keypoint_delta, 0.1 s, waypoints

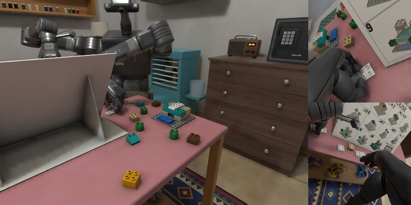R -428 168 773, 0 100 0, 42 0 -91, 96, tips 15 -12 123, 21 106 124, 4 106 125, -13 107 122, -28 104 102. L -174 314 698, 0 100 0, -81 0 59, 7, tips 17 -31 106, 18 -62 108, 6 -44 67, -9 -41 60, -21 -40 54. Base. Camera 317, 0 36 93, 100 0 0

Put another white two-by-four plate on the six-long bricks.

R501500501498501497499500498t500500500i500500500m500500500r500500500l500500500 L504491498507500497495500505t500496498i501506497m500500497r499499497l500500498 B500500500
